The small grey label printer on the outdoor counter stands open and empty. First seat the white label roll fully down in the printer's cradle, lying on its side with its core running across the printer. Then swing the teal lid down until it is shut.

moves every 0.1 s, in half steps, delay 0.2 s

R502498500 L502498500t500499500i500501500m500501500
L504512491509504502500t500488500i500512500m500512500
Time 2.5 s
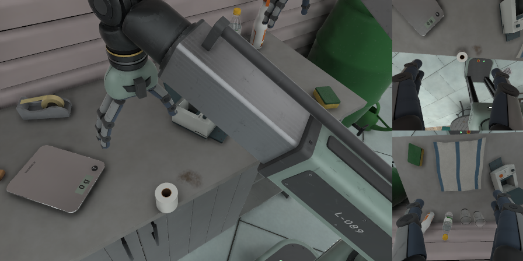C550 R571591443500600500416500446126t500425646i512574647m488574647e585541425 L477600340500600500584500554126t500575645i512426647m488426647e497550329

L509534477522510505500i500512500m500512500
L514554466533514508500t500489500i500511500m500511500
R500498500 L517562461539516509500t500493499i500511499m500511499
L517566461541516508500t500494500i500510500m500510500
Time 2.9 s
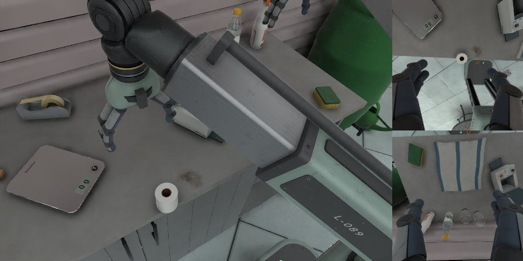C550 R571591443500600500416500446126t500425646i512574647m488574647e585541425 L477604338499600508586497551110t500564646i512437647m488437647e498552325

L513570462541516508500t500494500i500504500m500504500
L513572462541516508500t500494500i500503500m500503500
L511576462539516509500t500499501i500506500m500506500
L512580464540516511500t500499500i500502500m500502500
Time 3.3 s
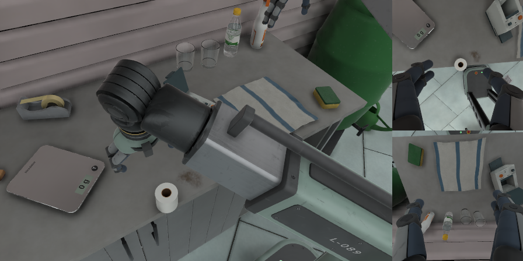C550 R571591443500600500416500446126t500425646i512574647m488574647e585541425 L480616332496594533591490540094t500557646i512446647m488446647e504565307

L512582466540514511500i500501500m500501500
L513582468542514510500t500490500i500506500m500506500
L511580470541514508500t500499500i500499500m500499500
L512578472540514511500t500500499
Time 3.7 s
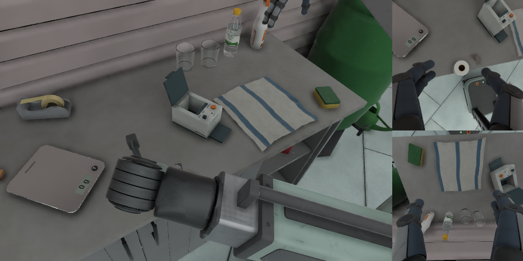C550 R571591443500600500416500446126t500425646i512574647m488574647e585541425 L482631326495583556595487528089t500555646i512449647m488449647e509583290

L512574474540514511500t500503499
L513570476540514511500
L514566480540514511500
L512560483540514513500
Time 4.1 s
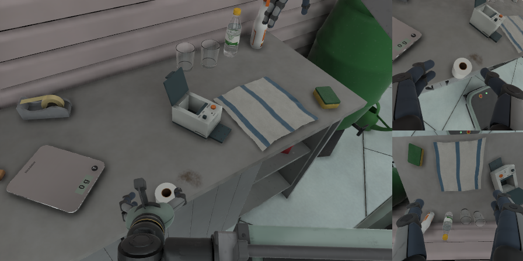C550 R571591443500600500416500446126t500425646i512574647m488574647e585541425 L484645321497565576598487516088t500553645i512449647m488449647e511601277

L513554486540514513500
L512550489540512513500
L510546491540512511500
L509542496538512511500
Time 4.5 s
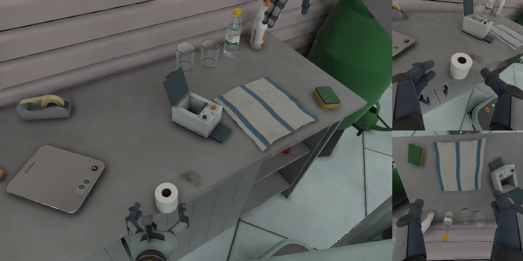C550 R571591443500600500416500446126t500425646i512574647m488574647e585541425 L486655319500544590600491505088t500553645i512448647m488448647e511620267

L508538498536512514500
L506530501527510510500
L502516500516506506500
hold
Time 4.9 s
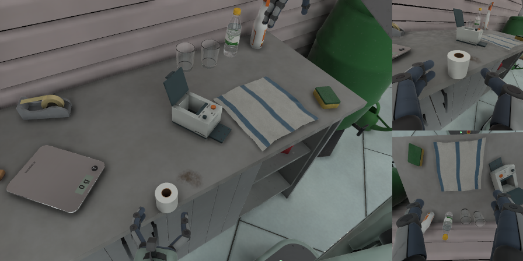C550 R571591443500600500416500446126t500425646i512574647m488574647e585541425 L488662318504522598600499496088t500553645i512448647m488448647e508637262

hold
L502498501
hold
hold
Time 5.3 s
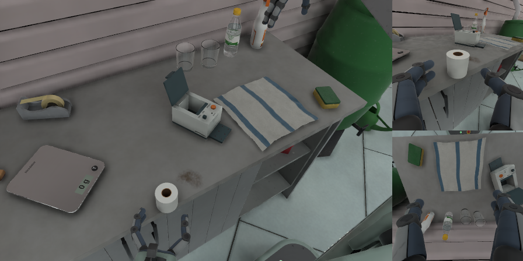C550 R571591443500600500416500446126t500425646i512574647m488574647e585541425 L488664318506517598600501494088t500553645i512448647m488448647e507642261

hold
L500496502
L501496504
hold
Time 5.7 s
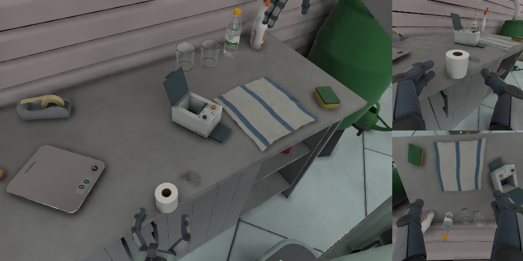C550 R571591443500600500416500446126t500425646i512574647m488574647e585541425 L488664318506517598600500494088t500553645i512448647m488448647e507642262

hold
hold
L502506516t500492500i500505500m500505500
L502514534500500498500
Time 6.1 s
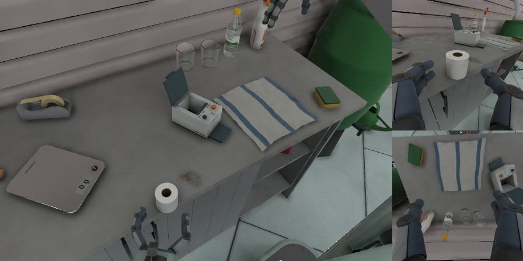C550 R571591443500600500416500446126t500425646i512574647m488574647e585541425 L488663318506517598600500494088t500553645i512448647m488448647e507642262

L502520549t500494500
L503520553i500505500m500505500
L503518547
L503512538
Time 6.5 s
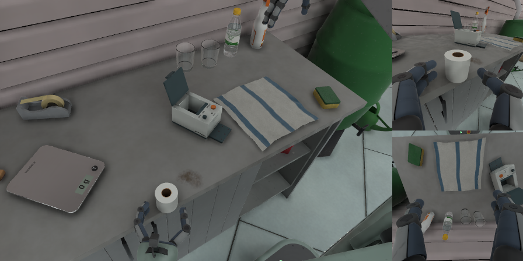C550 R571591443500600500416500446126t500425646i512574647m488574647e585541425 L488666324506517598600499494077t500546645i512453647m488453647e507644266

L502506524t500501500
Lt500496500i500505500m500505500
Lt500500501i500502500m500502500
Lt500494500i500504500m500504500
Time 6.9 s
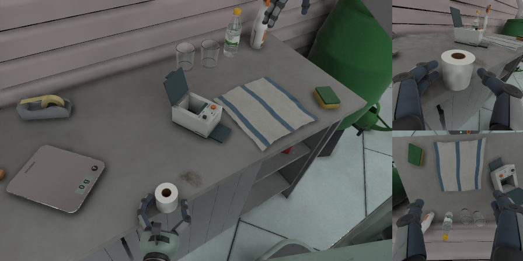C550 R571591443500600500416500446126t500425646i512574647m488574647e585541425 L488668330506517598600499494074t500547645i512456647m488456647e507646271

Lt500501500i500498500m500498500
Lt500495500i500506500m500506500
Lt500488500i500512500m500512500
Lt500488500
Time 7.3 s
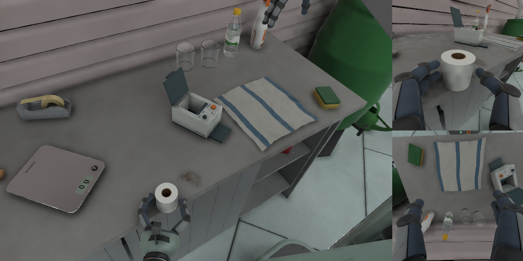C550 R571591443500600500416500446126t500425646i512574647m488574647e585541425 L488669331506517598600499494068t500544646i512459647m488459647e507646272

Lt500488500i500507500m500511500
Lt500496499i500503499m500503499
Lt500487497i500510498m500509498
Lt500478494i500517496m500516496
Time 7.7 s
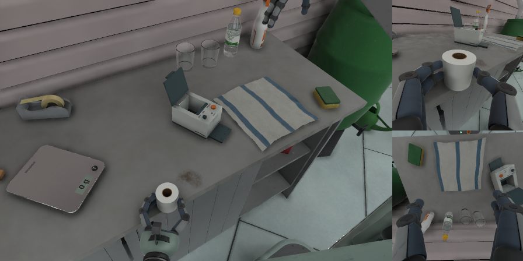C550 R571591443500600500416500446126t500425646i512574647m488574647e585541425 L488668330506517598600499494053t500536646i512465647m488467647e507646272

Lt500475493i500519496m500518496
Li500520495m500519495
hold
hold
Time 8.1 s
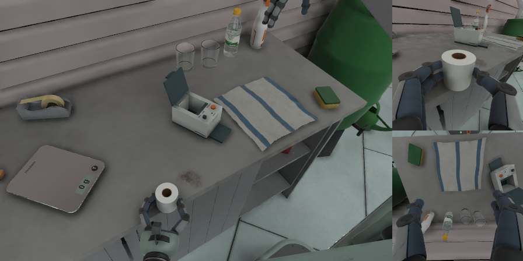C550 R571591443500600500416500446126t500425646i512574647m488574647e585541425 L488669330506517598600500494051t500535645i512466647m488467647e507646272

hold
hold
hold
L500496502498500500500
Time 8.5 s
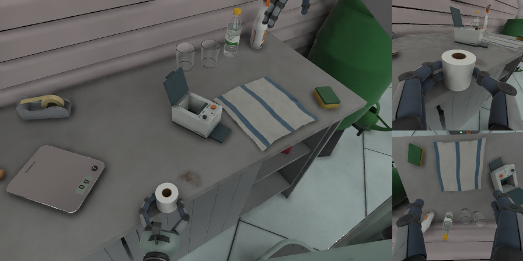C550 R571591443500600500416500446126t500425646i512574647m488574647e585541425 L488669330506517598600500494051t500535645i512466647m488467647e507646272

L503480514487502505500
L505462530473506509500
L509448543464508513500
L511444553462508513500
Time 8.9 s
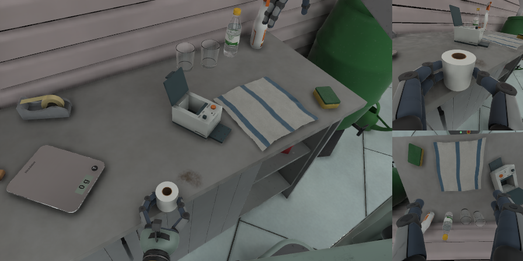C550 R571591443500600500416500446126t500425646i512574647m488574647e585541425 L489667332506522597600501493051t500535645i512466647m488467647e507644272

L513444561462508513500
L512444567460510514500
L514446573460510514500
L515448579460510514500
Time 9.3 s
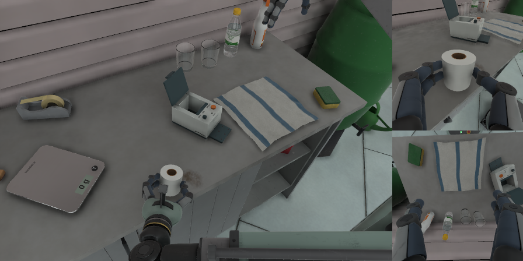C550 R571591443500600500416500446126t500425646i512574647m488574647e585541425 L491658341509545589599507487051t500535645i512466647m488467647e509626283

L517450584462508513500
L518450590462508513500
L517452595463508515500
L518456599463510515500
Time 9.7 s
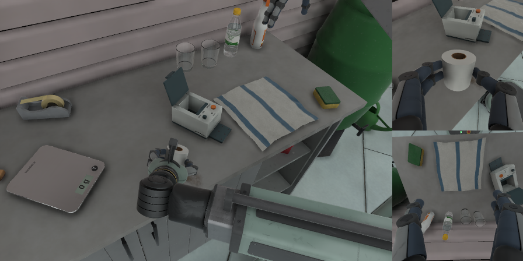C550 R571591443500600500416500446126t500425646i512574647m488574647e585541425 L493650355509566574597511479051t500535645i512466647m488467647e511609300

L519460600461510516500
L519462602461510516500
L519466602461508516500
L521470602463508515500
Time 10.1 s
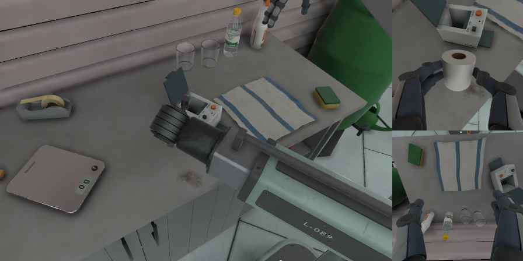C550 R571591443500600500416500446126t500425646i512574647m488574647e585541425 L497643372506583555594514470051t500535645i512466647m488467647e514596322

L521478600463508515500
L522486596461508516500
L521494592461506516500
L522500587461506516500
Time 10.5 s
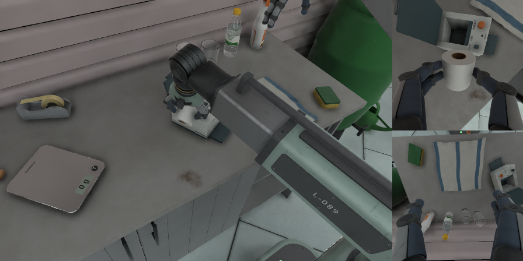C550 R571591443500600500416500446126t500425646i512574647m488574647e585541425 L500639390499594533591515461051t500535645i512466647m488467647e518586349

L520508582461506516500
L519514578461508516500
L517516568463508515500
L514516558466506514500
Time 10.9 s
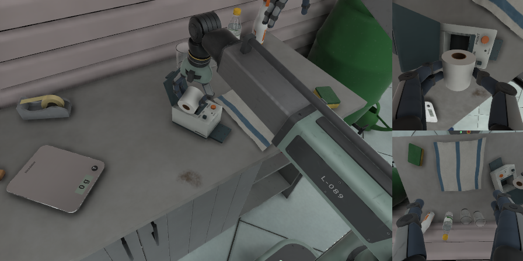C550 R571591443500600500416500446126t500425646i512574647m488574647e585541425 L503640405490599509588513454051t500535645i512466647m488467647e523583376

L511510536478504510500
hold
hold
hold
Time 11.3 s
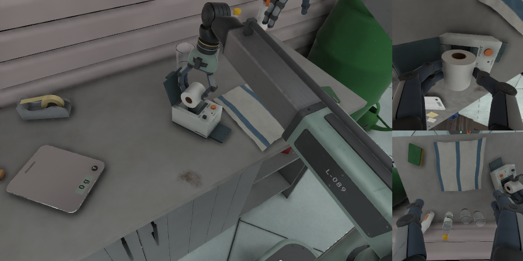C550 R571591443500600500416500446126t500425646i512574647m488574647e585541425 L506643414482598491585511449051t500535645i512466647m488467647e528585396

L500498500500500500500
L500498500
L500504498
L498516499501500504500
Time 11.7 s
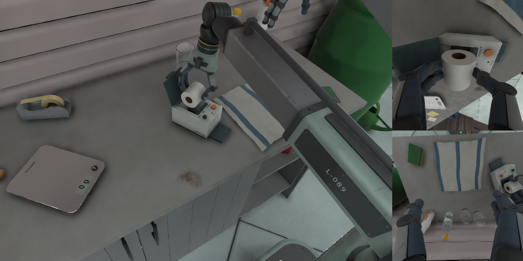C550 R571591443500600500416500446126t500425646i512574647m488574647e585541425 L506643414482598491585511449051t500535645i512466647m488467647e529586397

L496526499
L498532500501500504500
L500532500
L502530500
